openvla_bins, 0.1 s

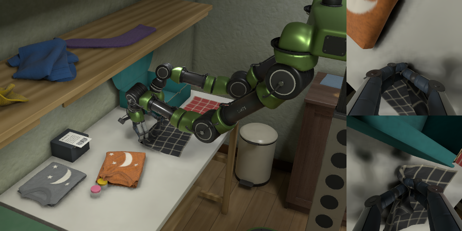R -64 15 1995, 19 90 39, 98 -18 -7, 0, tips 0 -3 141, 12 7 145, -12 8 145. L -139 99 1846, 19 90 38, -50 -25 83, 0, tips 0 4 141, 12 -5 144, -12 -7 144. Base. Camera 1040, 3 -87 -49

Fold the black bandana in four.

128 128 128 128 128 128 0 128 128 128 128 128 128 128 128 128 128 128 128 128 128 128 0 128 128 128 128 128 128 128 128 128 128 128 128
